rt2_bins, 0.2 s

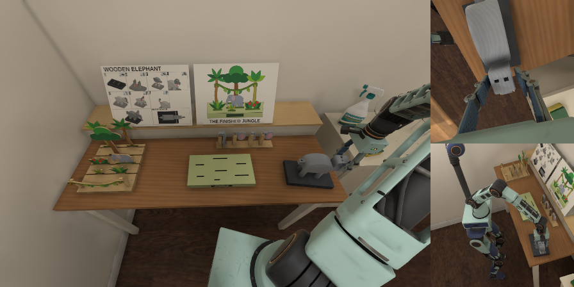R 497 -283 146, 0 0 -100, 99 14 0, 60. Base. Camera -6 153 747, 61 15 -78, 24 -97 0

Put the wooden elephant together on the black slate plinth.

0 128 128 136 128 128 128 144 128 128 128
